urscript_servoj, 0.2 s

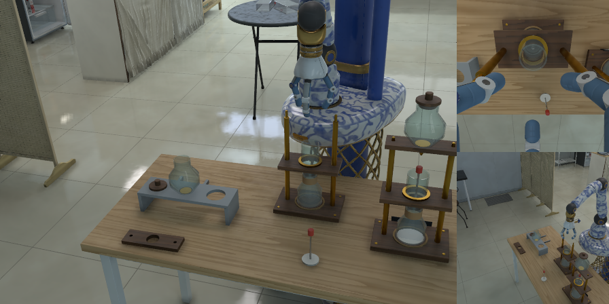R joints 16 6 47 111 -5 64 -48, 384 177 345, 1 0 -100, 14 99 0, 66, tips 0 -41 146, 35 21 146, -36 20 147. Torso joints 509. Base. Camera 1502 904 957, -63 -60 -49, -66 75 -7
servoj([0.2741, 0.0988, 0.8209, 1.9460, -0.0825, 1.1234, -0.8460])
rq_move(137)
set_thumb([0.000, -0.041, 0.146])
set_index([0.035, 0.021, 0.146])
set_middle([-0.036, 0.020, 0.147])
set_torso([0.509])
set_base([0.000, 0.000, 0.0000])

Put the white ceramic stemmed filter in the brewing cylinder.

servoj([0.2444, 0.1730, 0.8123, 1.7572, -0.1324, 1.2665, -0.8257])
rq_move(136)
set_index([0.035, 0.020, 0.147])
set_middle([-0.035, 0.019, 0.147])
